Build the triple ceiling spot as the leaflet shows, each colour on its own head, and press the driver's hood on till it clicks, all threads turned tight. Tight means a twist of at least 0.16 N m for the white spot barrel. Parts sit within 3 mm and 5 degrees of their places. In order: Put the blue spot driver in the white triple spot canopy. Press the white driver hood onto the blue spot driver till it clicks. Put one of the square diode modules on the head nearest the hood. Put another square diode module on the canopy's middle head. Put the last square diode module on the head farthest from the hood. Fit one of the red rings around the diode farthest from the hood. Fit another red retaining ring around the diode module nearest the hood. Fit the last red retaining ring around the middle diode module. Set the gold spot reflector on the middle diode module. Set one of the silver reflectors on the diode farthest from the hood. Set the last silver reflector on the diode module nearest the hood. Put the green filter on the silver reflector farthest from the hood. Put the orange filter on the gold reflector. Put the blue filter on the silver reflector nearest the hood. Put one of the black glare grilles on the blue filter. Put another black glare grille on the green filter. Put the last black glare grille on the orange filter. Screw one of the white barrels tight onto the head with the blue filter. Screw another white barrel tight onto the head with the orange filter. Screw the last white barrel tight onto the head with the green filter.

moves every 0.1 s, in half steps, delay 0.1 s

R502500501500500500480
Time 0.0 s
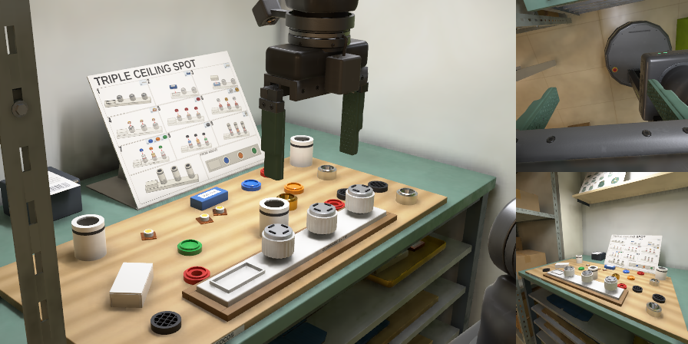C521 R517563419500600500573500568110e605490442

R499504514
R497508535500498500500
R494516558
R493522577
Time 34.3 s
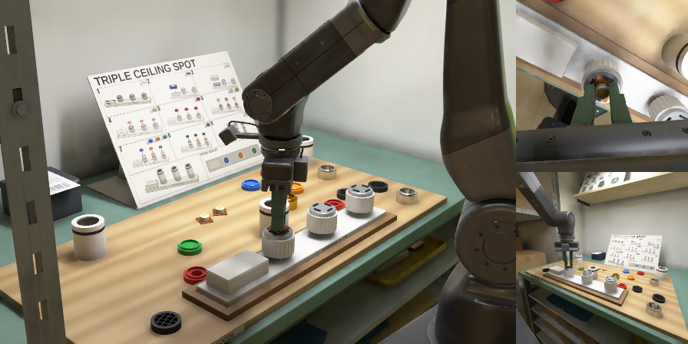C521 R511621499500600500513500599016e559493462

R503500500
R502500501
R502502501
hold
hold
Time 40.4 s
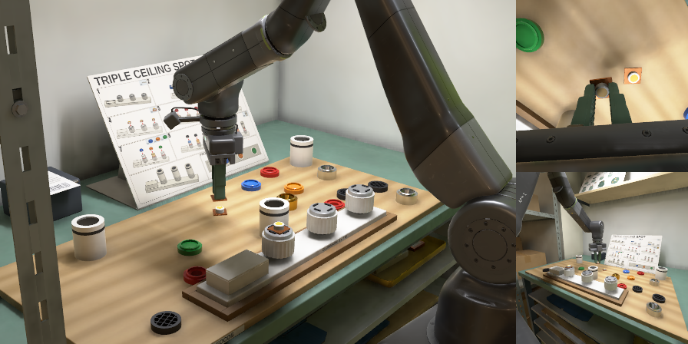C521 R486624541500600501487499599016e537507486

R569472471498534499500
R571476471500534500500
R573478469500534500500
R573478469500534500500
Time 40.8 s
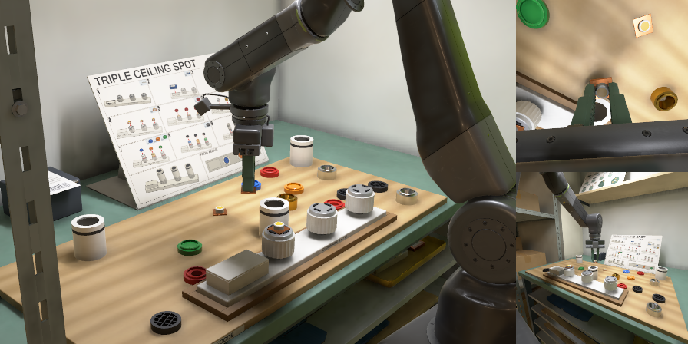C521 R501618535500600501513500599016e549500479

R571480471498534499500
R573482469498534499500
R571482468500534500500
R570482470500534500500
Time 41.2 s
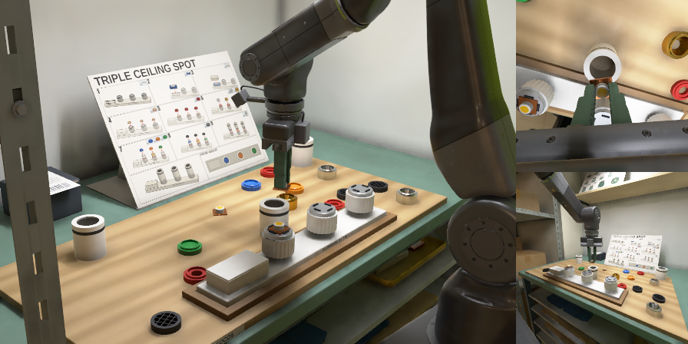C521 R517614529500600500539500592016e561494471

R563486472498534499500
R555492476498536499500
R539502484501536498500
R523508490501532498500
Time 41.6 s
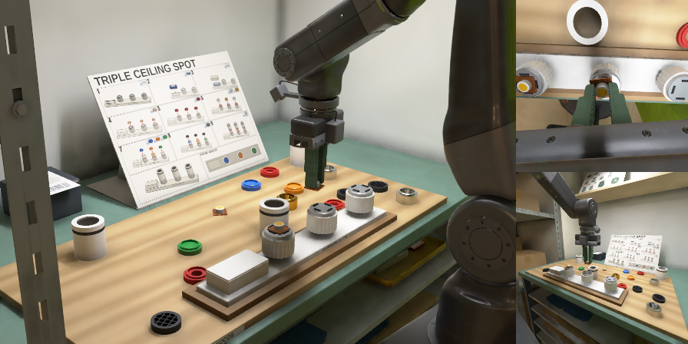C521 R529612524500600500559500581016e568492467

R509506494500518500500
R503502500500506500500
R500500500
hold
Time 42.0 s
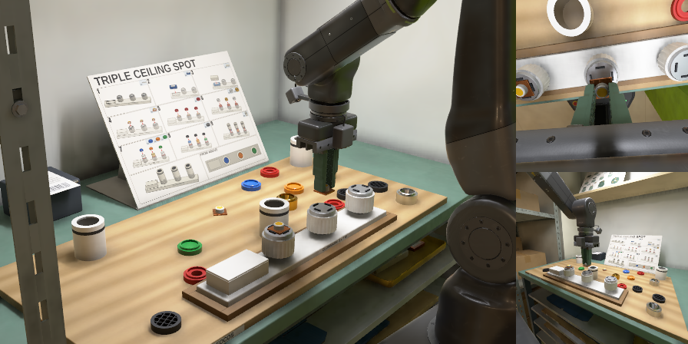C521 R532613522500600500571500571016e570492466

hold
hold
R500514500
R500528500
R501532498
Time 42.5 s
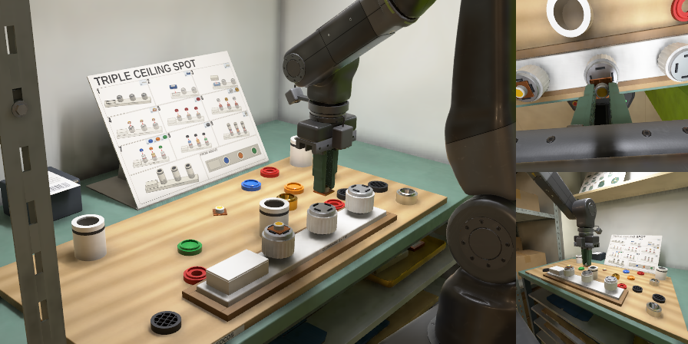C521 R532615522500600500571500571016e568492468

R501528498
R500518500
R502508501
R500502500
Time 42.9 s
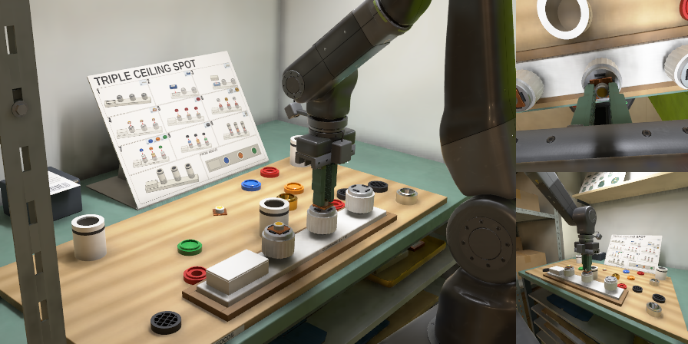C521 R532620523500600500571500571016e565493470

hold
R500500497
R502500497
R504500498
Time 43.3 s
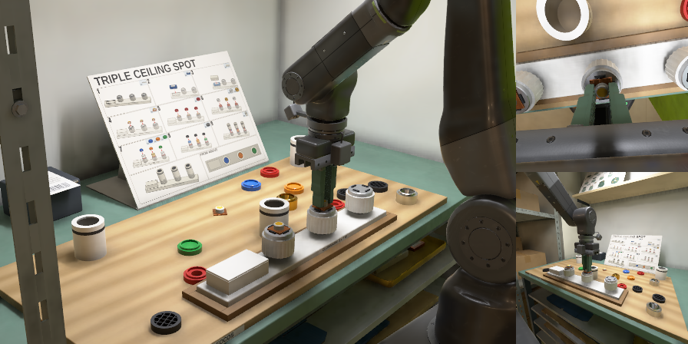C521 R532621522500600500571500571016e565493470

R503500500
R503502500
hold
R501500498
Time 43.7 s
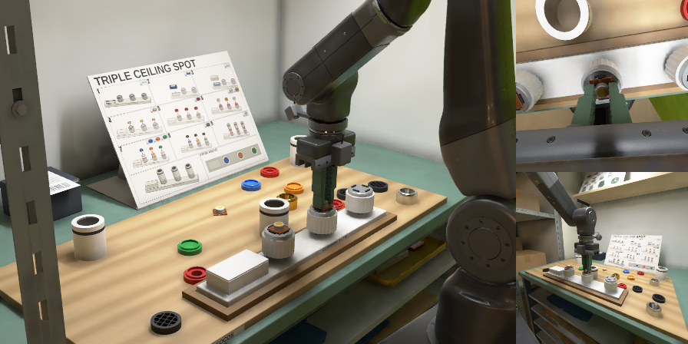C521 R532621522500600500571500571016e565493470

hold
hold
R501500498500500500516
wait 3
R500498500
